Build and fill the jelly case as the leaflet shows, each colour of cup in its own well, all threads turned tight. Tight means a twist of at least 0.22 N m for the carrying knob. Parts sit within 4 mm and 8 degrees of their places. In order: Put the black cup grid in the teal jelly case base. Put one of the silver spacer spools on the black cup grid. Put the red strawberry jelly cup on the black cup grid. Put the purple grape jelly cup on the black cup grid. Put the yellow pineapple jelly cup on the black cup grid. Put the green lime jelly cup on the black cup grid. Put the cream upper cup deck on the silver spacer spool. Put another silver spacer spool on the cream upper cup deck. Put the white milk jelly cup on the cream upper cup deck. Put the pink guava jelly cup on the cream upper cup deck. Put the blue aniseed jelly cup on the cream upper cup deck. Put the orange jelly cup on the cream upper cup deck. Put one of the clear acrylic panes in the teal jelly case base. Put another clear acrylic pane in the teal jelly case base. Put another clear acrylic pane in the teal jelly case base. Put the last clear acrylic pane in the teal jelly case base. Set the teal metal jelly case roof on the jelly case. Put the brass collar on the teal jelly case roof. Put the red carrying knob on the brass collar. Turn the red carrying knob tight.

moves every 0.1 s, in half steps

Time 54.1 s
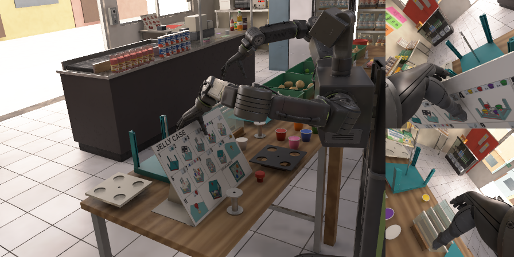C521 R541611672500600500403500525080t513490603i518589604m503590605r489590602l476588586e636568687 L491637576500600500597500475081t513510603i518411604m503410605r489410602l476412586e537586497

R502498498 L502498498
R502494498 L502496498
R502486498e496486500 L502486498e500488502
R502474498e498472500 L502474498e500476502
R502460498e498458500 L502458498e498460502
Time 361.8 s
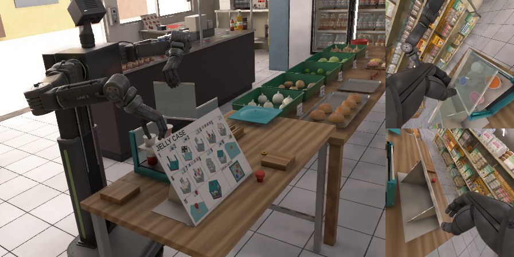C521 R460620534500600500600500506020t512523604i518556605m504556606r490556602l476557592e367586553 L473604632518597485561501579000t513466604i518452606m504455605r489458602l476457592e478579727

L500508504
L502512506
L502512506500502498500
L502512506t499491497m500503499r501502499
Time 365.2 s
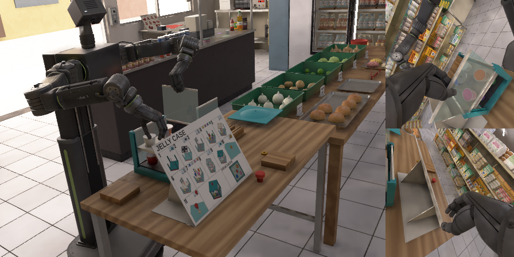C521 R460620534500600500600500506020t512523604i518556605m504556606r490556602l476557592e367586553 L478612638515597482576500565000t513466605i518452605m503455605r490458602l476457592e478579731

L494526502
L492542500
L492552498
L492564498
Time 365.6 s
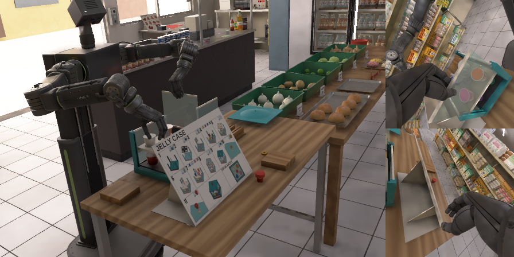C521 R460620534500600500600500506020t512523604i518556605m504556606r490556602l476557592e367586553 L477619637515597482576500565000t513466605i518452605m503455605r490458602l476457592e478583731

L494572500e500532498
L496578502
L498582504
L498584504
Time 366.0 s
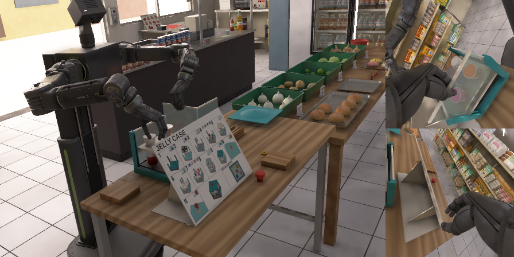C521 R460620534500600500600500506020t512523604i518556605m504556606r490556602l476557592e367586553 L477633637515597482576500565000t513466605i518453605m503455605r490458602l476457592e478589731

L498582504
L498570504
L498558504
L498540504e498514496
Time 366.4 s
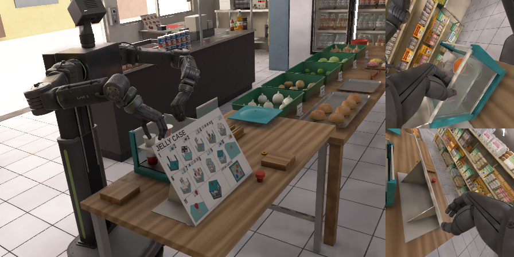C521 R460620534500600500600500506020t512523604i518556605m504556606r490556602l476557592e367586553 L477646637515597482576500565000t513466605i518453605m503455605r490458602l476457592e478596731

L498526504e498510498
Le500502496
hold
L498500502
